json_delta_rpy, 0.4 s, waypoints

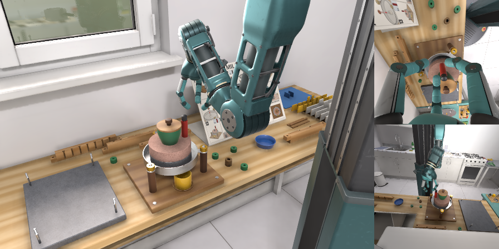R 267 -291 224, 0 1 -100, -1 100 1, 41, tips 0 -27 152, 25 15 153, -26 15 153. Base. Camera 140 552 633, 16 -85 -50, -98 -18 -2

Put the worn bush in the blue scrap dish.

{"arm": {"position": {"x": -57.5, "y": -10.9, "z": -78.3}, "rotation": {"roll": -0.4, "pitch": 0.0, "yaw": -9.5}, "grip": 0.15, "thumb": {"thumb_x": 0.0, "thumb_y": 4.8, "thumb_z": -1.3}, "index": {"index_x": -6.9, "index_y": -4.0, "index_z": -2.7}, "middle": {"middle_x": 7.7, "middle_y": -4.7, "middle_z": -2.7}}, "base": {"forward": -0.1, "left": 0.1, "turn_left": 0.0}}
